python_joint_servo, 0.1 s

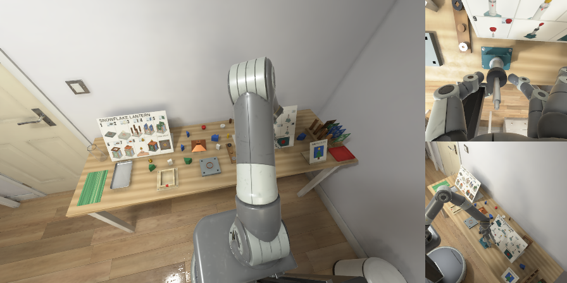R joints 1 40 -35 109 -134 -49 -131, 512 -252 951, 0 0 -100, -3 -100 0, 52, tips 0 -39 176, 30 124 157, 0 37 179, -30 121 160. Torso joints 832. Camera 15 140 1697, 62 -14 -77, -22 -98 0
arm.servo_j([0.014, 0.690, -0.618, 1.899, -2.342, -0.861, -2.278])
arm.gripper.move(0.052)
arm.move_thumb(0.000, -0.039, 0.176)
arm.move_index(0.030, 0.124, 0.157)
arm.move_middle(0.000, 0.037, 0.179)
arm.move_ring(-0.030, 0.121, 0.160)
torso.move(0.832)

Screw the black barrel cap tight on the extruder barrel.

arm.servo_j([0.013, 0.690, -0.618, 1.899, -2.340, -0.862, -2.274])
arm.gripper.move(0.045)
arm.move_thumb(0.000, -0.034, 0.176)
arm.move_middle(0.000, 0.031, 0.179)
arm.move_ring(-0.030, 0.124, 0.158)
